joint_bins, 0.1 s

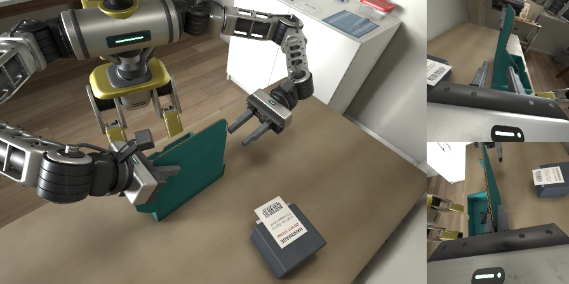R joints 99 28 -91 67 -38 76 -69, 511 -24 194, -20 74 -65, 97 26 0, 3. L joints 70 69 -70 103 -31 46 -71, 468 161 170, 23 -93 -27, -97 -24 0, 39. Torso joints 299. Base. Camera 793 -90 642, -54 30 -78, 42 90 6

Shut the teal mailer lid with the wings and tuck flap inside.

128 128 128 128 128 128 128 0 122 124 130 130 133 121 122 92 128 128 128 128
